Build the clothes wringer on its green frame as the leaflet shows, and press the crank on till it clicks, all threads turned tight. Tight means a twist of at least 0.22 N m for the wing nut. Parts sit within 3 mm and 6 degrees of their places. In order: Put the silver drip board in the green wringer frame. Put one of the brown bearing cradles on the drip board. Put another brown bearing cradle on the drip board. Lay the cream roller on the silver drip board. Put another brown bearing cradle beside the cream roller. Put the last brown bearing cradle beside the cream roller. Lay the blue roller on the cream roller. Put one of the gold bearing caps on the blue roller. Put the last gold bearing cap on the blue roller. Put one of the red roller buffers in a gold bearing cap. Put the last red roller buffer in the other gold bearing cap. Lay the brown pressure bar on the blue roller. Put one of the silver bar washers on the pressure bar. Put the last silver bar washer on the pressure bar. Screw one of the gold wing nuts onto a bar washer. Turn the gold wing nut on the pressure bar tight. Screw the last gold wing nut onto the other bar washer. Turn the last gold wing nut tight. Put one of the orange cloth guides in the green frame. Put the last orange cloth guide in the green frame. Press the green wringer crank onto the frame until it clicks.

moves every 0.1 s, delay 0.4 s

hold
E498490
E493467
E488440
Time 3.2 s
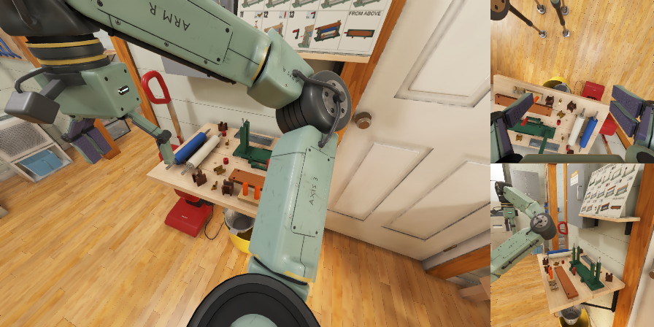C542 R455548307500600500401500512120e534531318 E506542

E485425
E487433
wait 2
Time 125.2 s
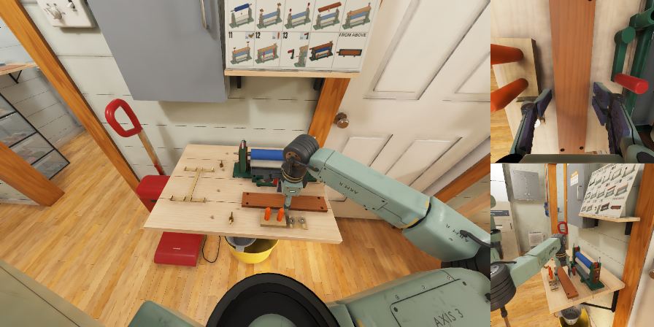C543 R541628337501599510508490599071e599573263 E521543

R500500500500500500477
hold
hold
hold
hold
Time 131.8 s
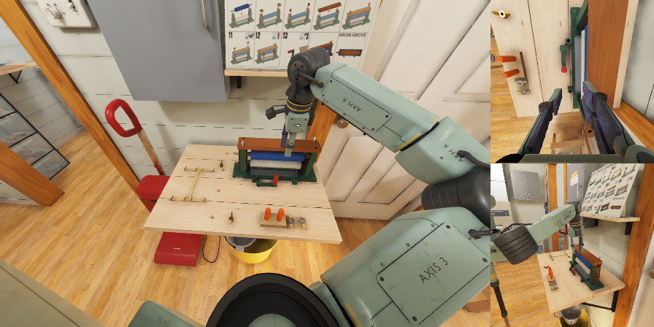C543 R543586357502599511513489599035e590551278 E521543

R514539458496528502500
R510529468497519501500
R507520477498511500500
R504512486499505500500
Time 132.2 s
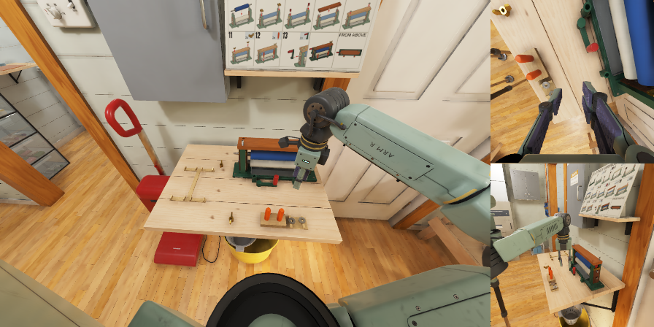C543 R550602334501600504551496586035e597556257 E521543

R502508491499503500500
R501504495
R501502497500501500500
hold
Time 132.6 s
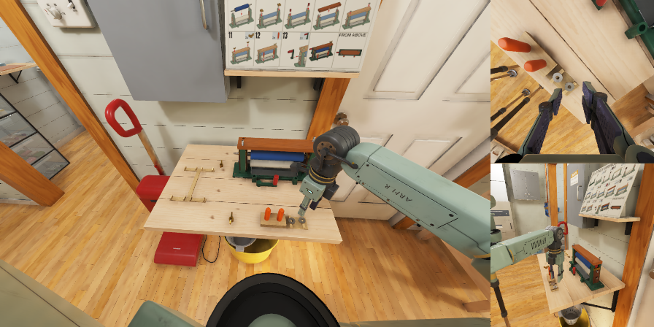C543 R554615320500600501575499566035e599561242 E521543

R500500499
hold
R500500500
hold
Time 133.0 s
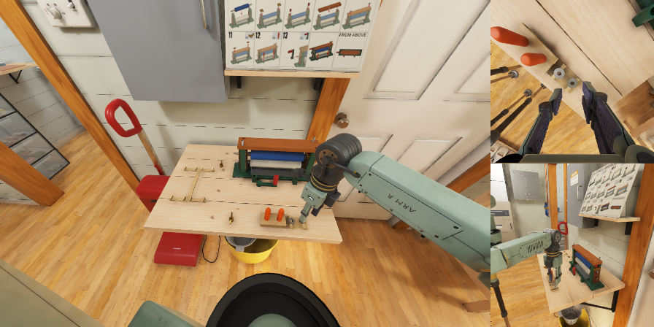C543 R555618317500600500577500564035e599562239 E521543

hold
R500508500
R501517500500499500500
R501520500
R500518500
R499513500
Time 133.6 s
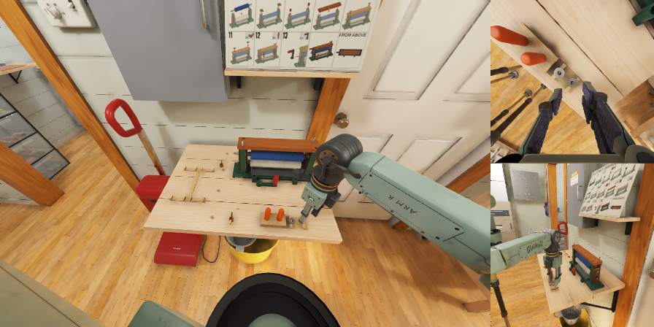C543 R555618317500600500577500564035e599562238 E521543

R500509500
R500506500
R500504500
hold
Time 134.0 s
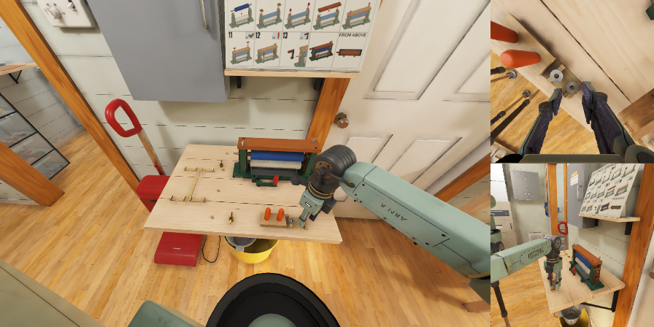C543 R555626317500600500576500565035e600566238 E521543

hold
R500500500500500500480
hold
hold
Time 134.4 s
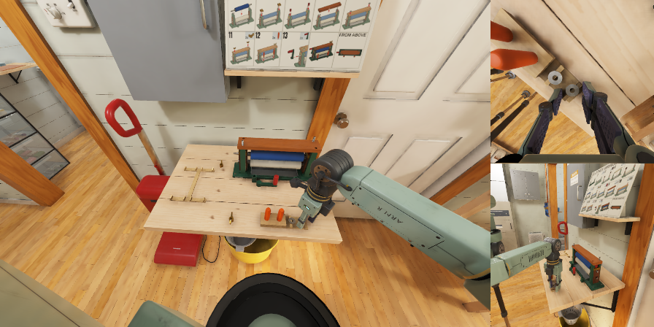C543 R555628317500600500576500565035e600567239 E521543

R500500500
hold
hold
hold
hold
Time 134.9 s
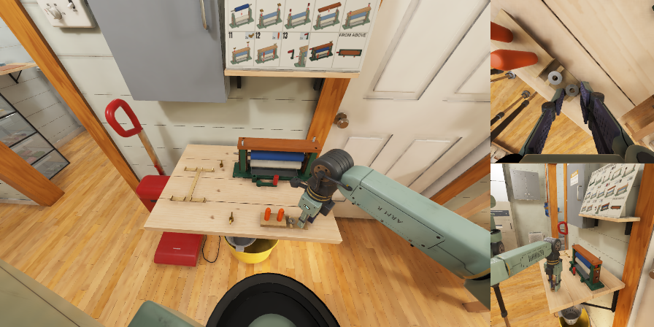C543 R555628317500600500576500565025e600567239 E521543

R500501500500500500490
hold
hold
hold
hold
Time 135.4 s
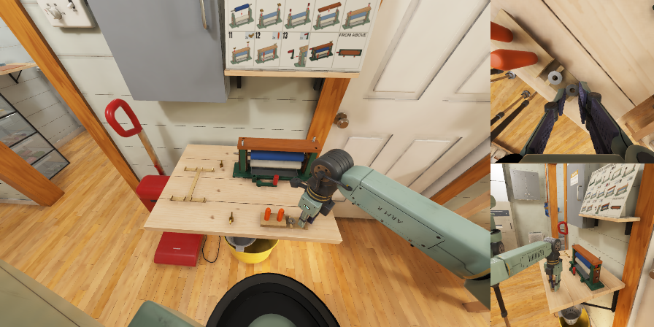C543 R555628317500600500576500565022e600567239 E521543

R500489501500500501500
R501476503500502502500
R504460509500505503500
R506449517500507505500
R509446526501508505500
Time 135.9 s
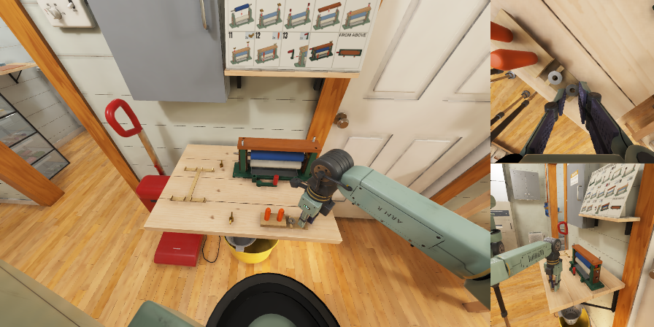C543 R555628317500600500576500565022e600567239 E521543

R511447533502509504500
R513451540503509502500
R514457546504509501500
R515465551505509499500
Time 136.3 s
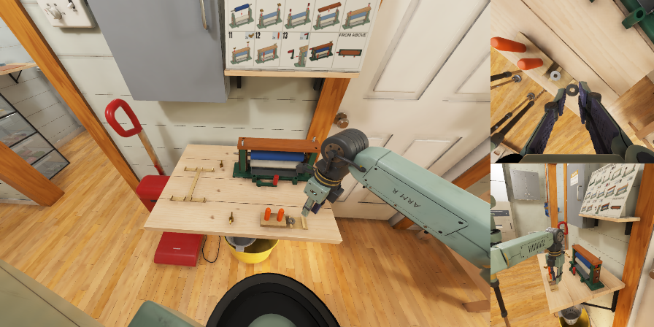C543 R556613321496600501580503560022e599561240 E521543

R516471555506508498500
R516478558
R515483560503502499500
R514488557
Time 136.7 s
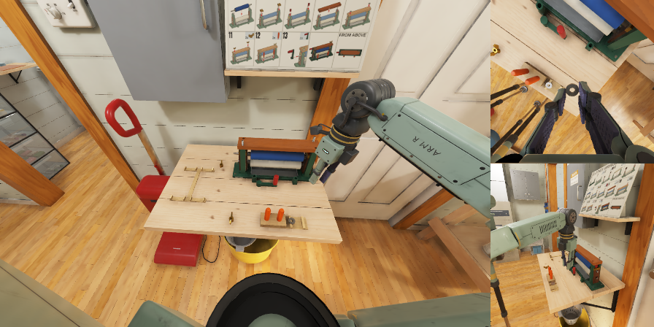C543 R562592337492600505587505549022e597552251 E521543

R511493549
R509496538
R506501525
R503504513
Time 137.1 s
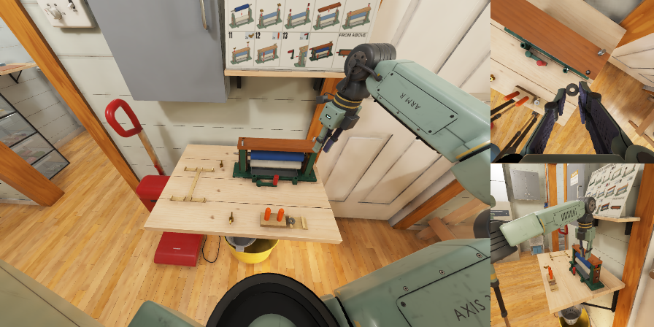C543 R568582358493599510590502543022e591546270 E521543

R501507505
R500506501
R501504500
hold
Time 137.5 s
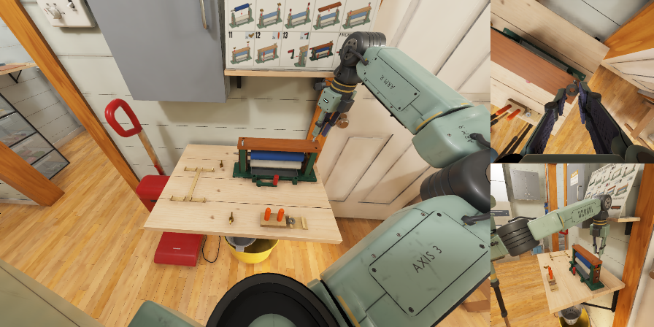C543 R572579377494599511590501543022e586546284 E521543

R500501500
hold
hold
hold
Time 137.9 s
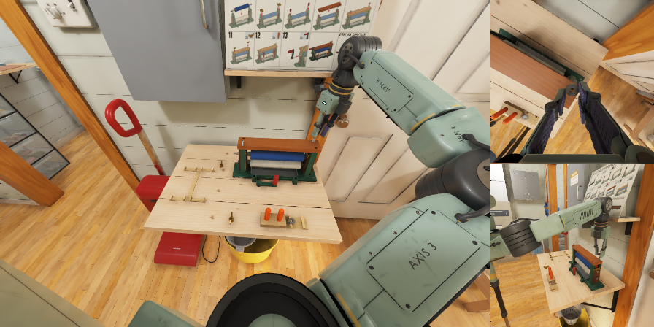C543 R573582378494599512590500543022e586547285 E521543

R500502500
R499505500
R499507500
R500507500
R501508500
R500510500
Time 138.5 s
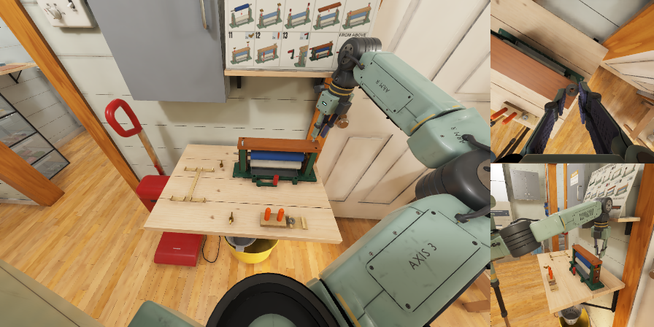C543 R573582378494599512590500543022e586547284 E521543

R500509500
R500507500
R500505500
R500503500
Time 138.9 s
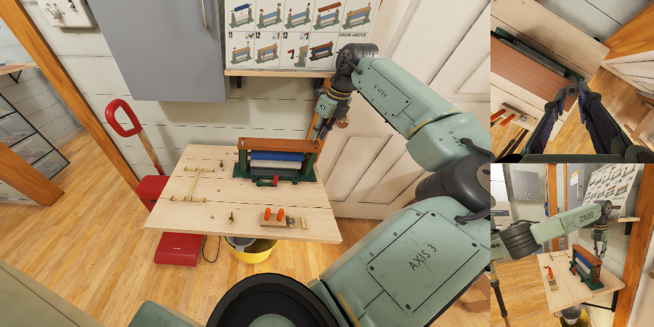C543 R573585378494599512590500543022e587549284 E521543

hold
hold
R500500500500500500510
R500500500500500500508
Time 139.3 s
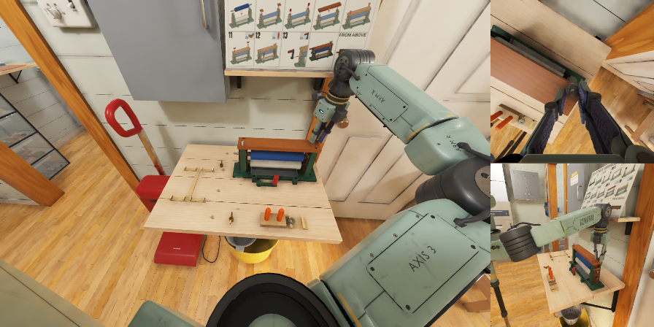C543 R573588378494599512590500543022e587550284 E521543

hold
hold
hold
hold
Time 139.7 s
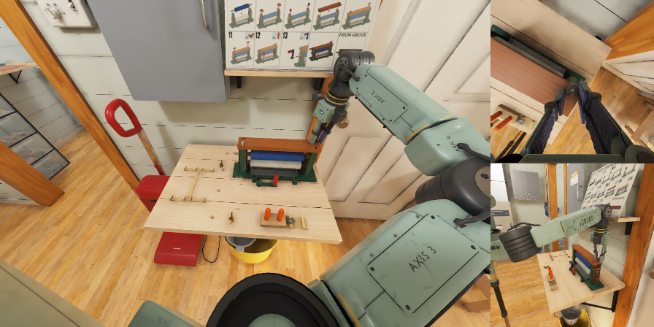C543 R573589378494599512590500543023e587550284 E521543

R499490496500498499505
R498480490499495498500
R491481475498488497500
R483491461497482496500
R478508450496479496500
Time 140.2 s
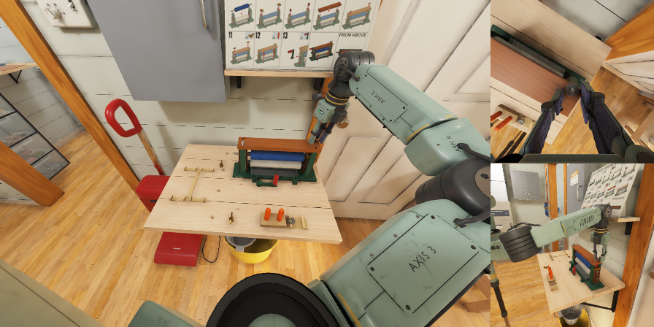C543 R573588378494599512590500543030e587550284 E521543

R475522446496478496500
R474532445496478497500
R475536446496479498500
R477538447496479499500
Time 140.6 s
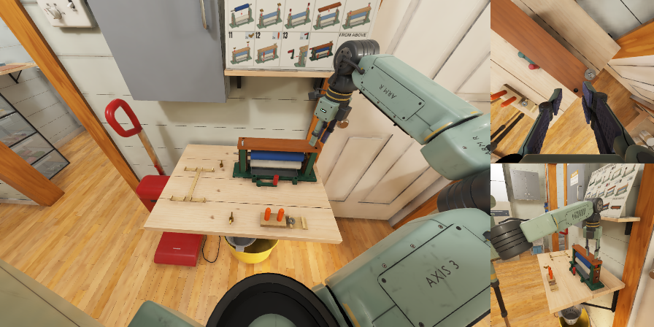C543 R568583366498600508580497560035e589546278 E521543

R477540447497479500500
R478539450497482501500
R479537455497485501500e508525477
R484529468498491501500e506521483
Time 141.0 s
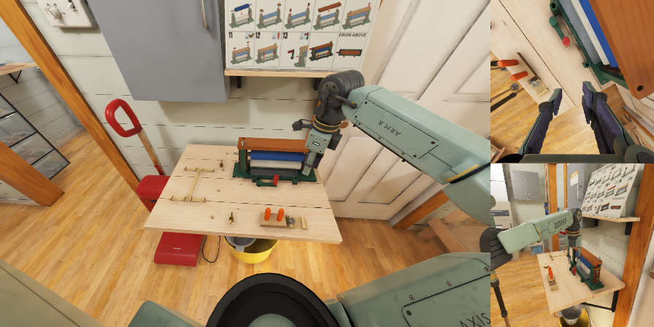C543 R557596343501600503558497582035e595551263 E521543

R489522478499496501500
R493514487
R496509493
R497506496
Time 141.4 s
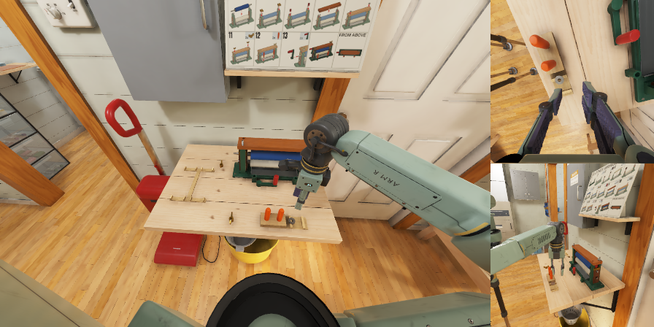C543 R549610325501600501538499593035e599561251 E521543

hold
R499501499
hold
hold
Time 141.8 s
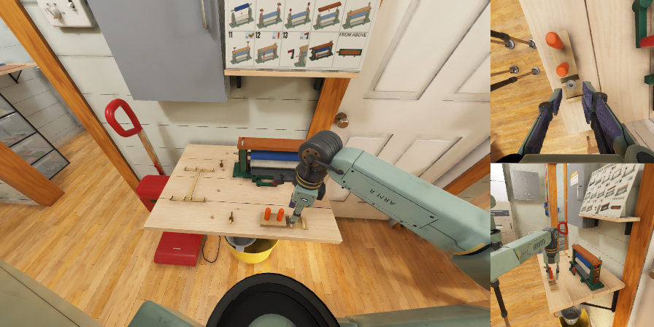C543 R545617318500600500534500594035e600565247 E521543

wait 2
R501508500
R501516500500499500500
R501520500
R500518500
R500513500
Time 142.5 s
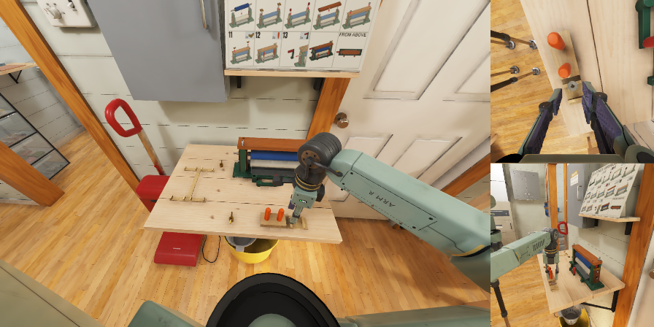C543 R545618318500600500534500594035e600565247 E521543

R500509500
R500506499
R500503500
R500501500
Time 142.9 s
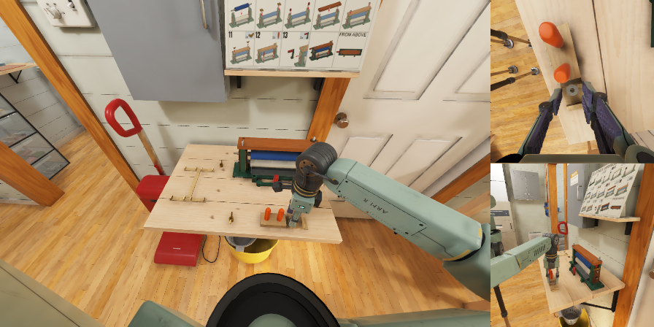C543 R545625318500600500534500594035e600569247 E521543

R500501500500500499480
hold
hold
hold
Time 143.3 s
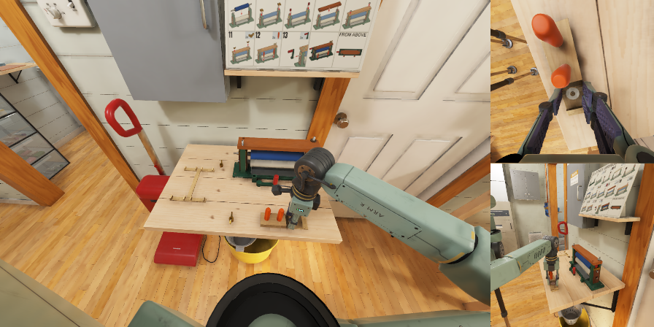C543 R545628318500600500534500594035e600570247 E521543

hold
hold
R500501500500500500493
R500501500500500500504
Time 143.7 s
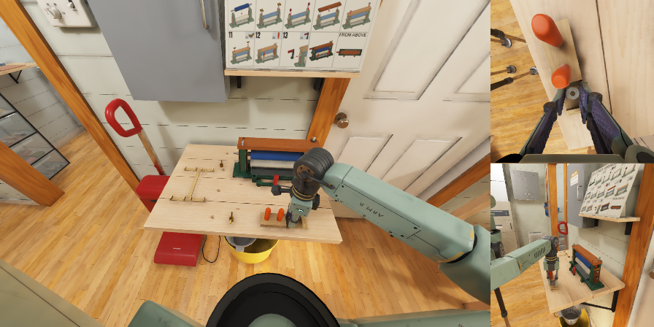C543 R545628318501600500534500594025e600570247 E521543

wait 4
R499488500
R499473501
R497456502
R494443504499500501500
R489436507
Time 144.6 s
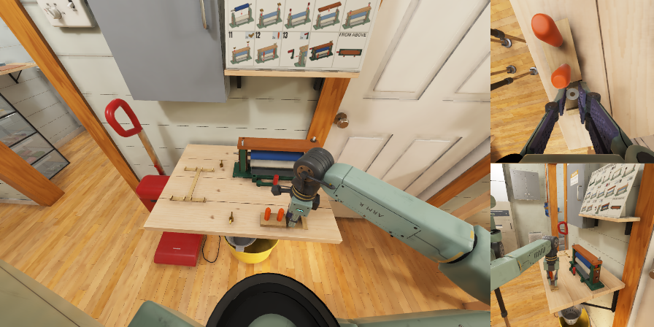C543 R545628318501600500534500594021e600570247 E521543

R485436511498500500500
R480437517
R475442523
R469452532
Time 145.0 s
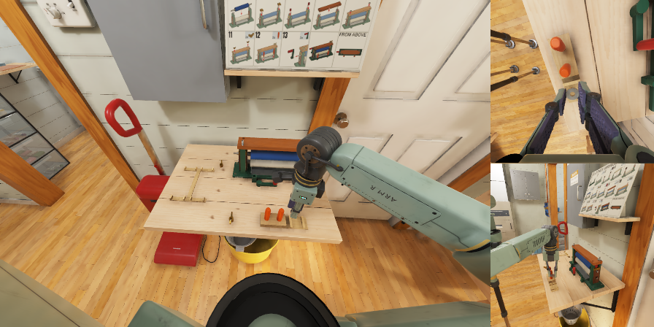C543 R544614318501600500534499594021e599561248 E521543

R464464540
R461478548
R461490553502500500500
R462500557e469504560
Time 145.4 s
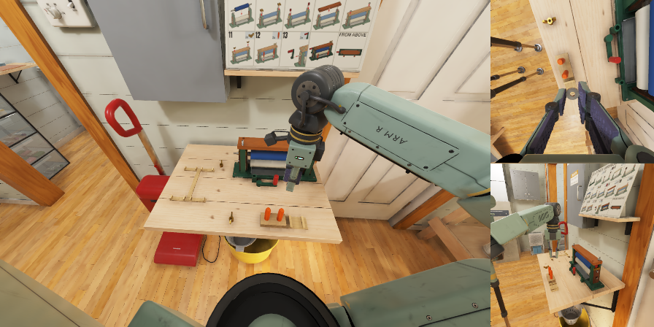C543 R537587324501600498534501594021e593545260 E521543

R465507557502501500500e469512558
R468511556e466510551
R472512551
R480511538
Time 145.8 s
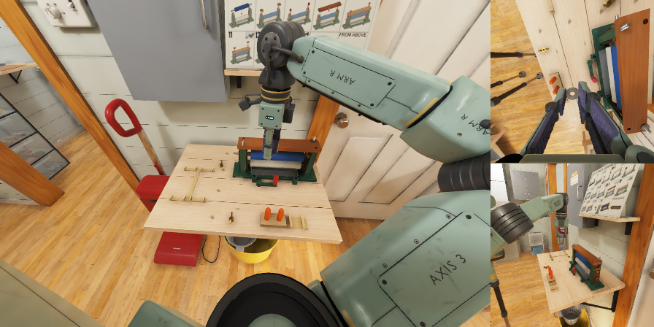C543 R520574345501600498534502594021e580535283 E521543

R488509526
R495509514
R498509506
R500507502
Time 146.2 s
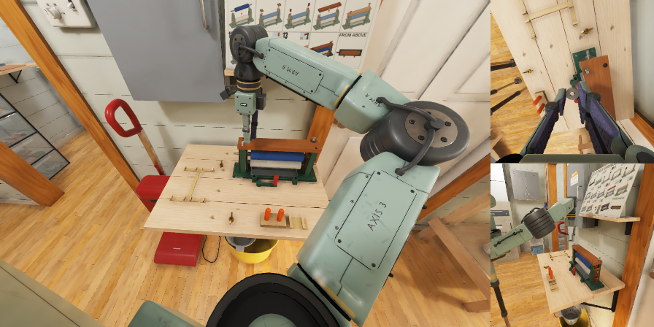C543 R507577368501600498534502594021e567539305 E521543

R500504500
R500502500
hold
hold
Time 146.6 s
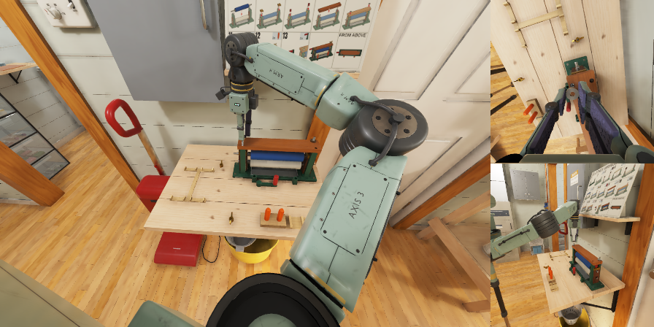C543 R504581375501600499534500594021e562541310 E521543

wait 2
R499502500500500499500
R499504500
R499505500500500499500
R500506500
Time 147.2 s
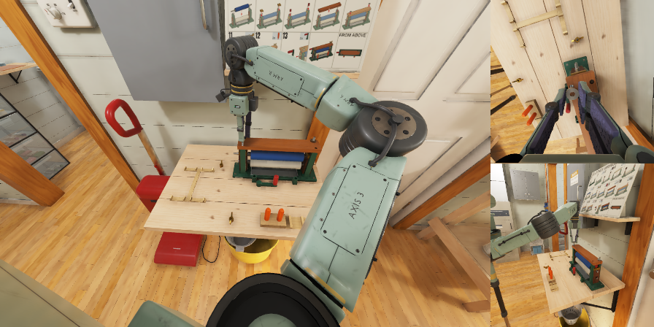C543 R504582375501600499534500594021e562542310 E521543

R500508500
R500510500
R500511500
R500509500
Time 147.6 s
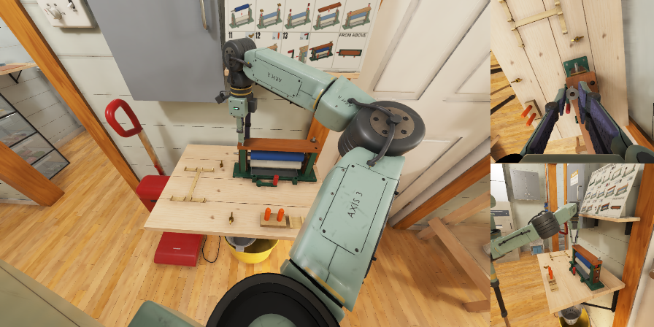C543 R503584375502600500534500594021e562542310 E521543

R500506500
R500504500
hold
hold
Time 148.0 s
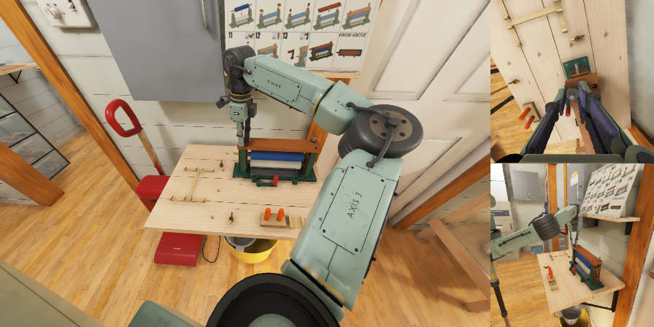C543 R503588375502600499535500594021e563543310 E521543

R500501500500500499510
hold
hold
hold
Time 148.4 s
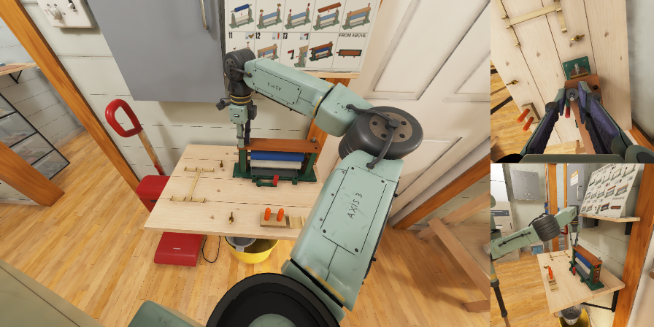C543 R503589375502600500535500594021e563544310 E521543

hold
hold
R500491498500495500500
R499481494500489500500
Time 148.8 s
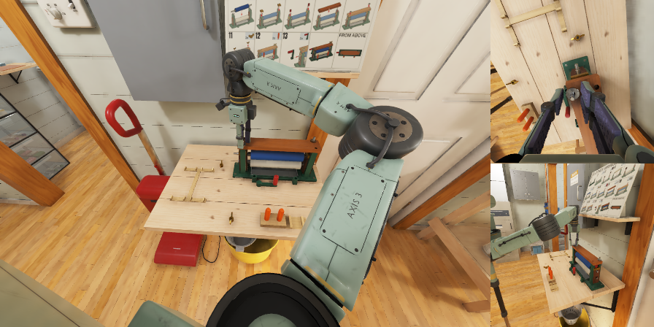C543 R503589375502600500534499594030e563544310 E521543

R497474483500481500497
R497477472500473500500
R497487462500467500500
R497501457499464500500
R496516455499462500500
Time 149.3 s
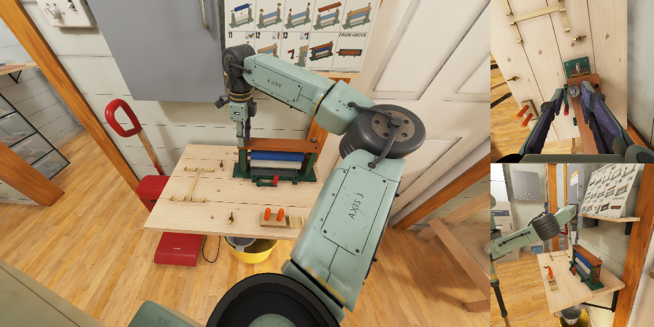C543 R503585374502600500527499596031e563543310 E521543

R496528456499462500500
R496538457499463500500e520525491
R494544457499462500500e518518488
R492548458498461500500e515523493
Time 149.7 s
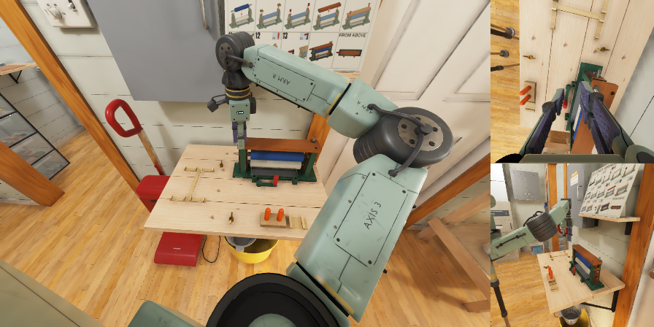C543 R502579362502600502489498599028e569543304 E521543

R491548461498462500500e511531500
R490543466498465500500e507531504
R489536470498469500500
R491525478499476500500
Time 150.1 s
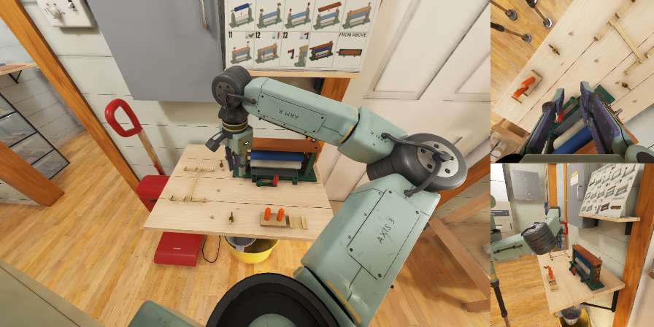C543 R499594341501600503433499574028e578552300 E521543

R494515486499484501500
R497509492499490501500
R498506495499494500500
R499503497499497500500
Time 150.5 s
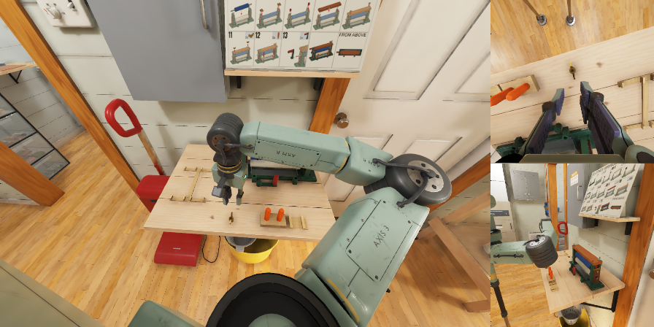C543 R495613326501600501405500530028e581564301 E521543

R500502498500498500500
hold
R500500500
hold
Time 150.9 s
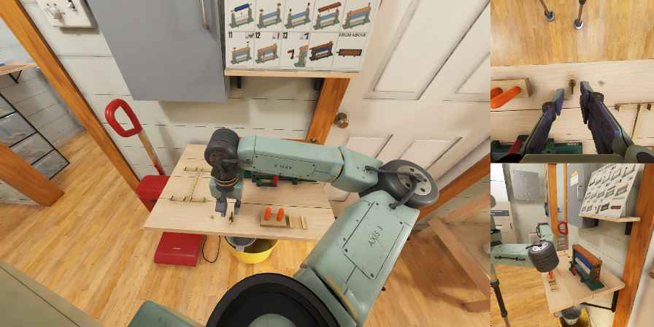C543 R493617322500600500401500513028e581568302 E521543

hold
hold
R500509500
R500519501499500500500
R500524500
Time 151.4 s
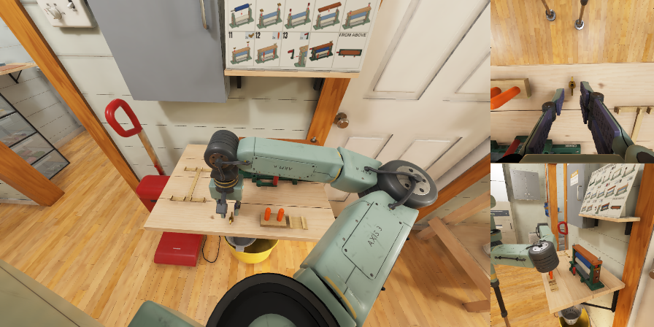C543 R493618321500600500401500511028e581568302 E521543

R500522500
R500516500
R500511500
R500507500
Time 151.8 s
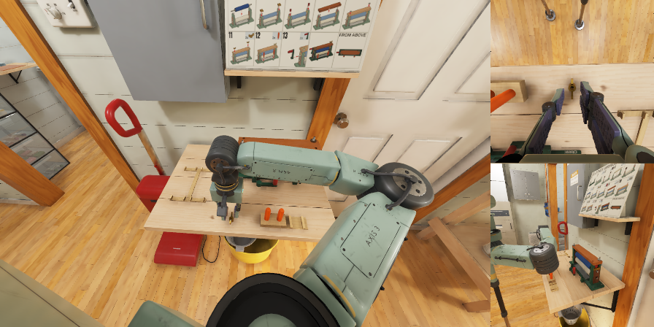C543 R493623321500600500401500511028e581570302 E521543

R500504500
hold
hold
R500500500500500500481
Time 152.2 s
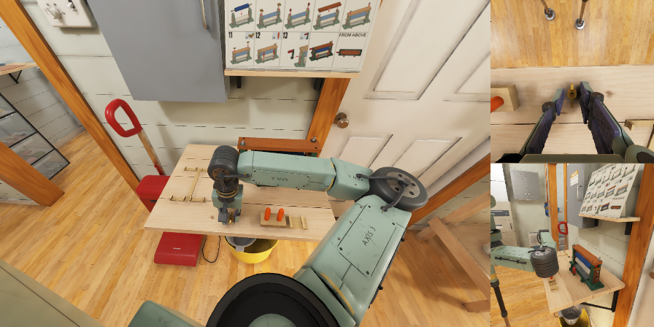C543 R493629321500600499401500511028e581573302 E521543

hold
hold
hold
hold
hold
